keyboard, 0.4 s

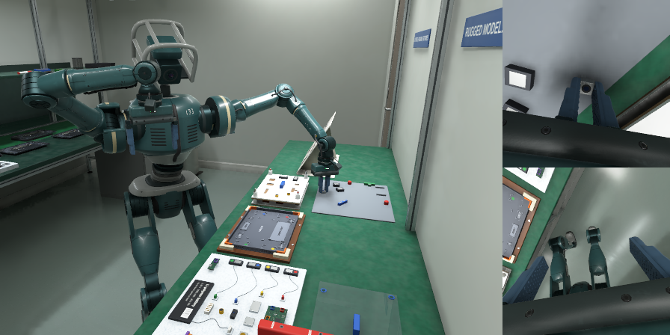R -278 271 978, 0 100 0, -88 0 -48, 110. L 323 593 1452, 1 100 0, -98 1 -22, 17. Base. Camera 616, 0 32 95, 100 0 0

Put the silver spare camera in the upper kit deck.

L> a5 r19 w2 e1 x17
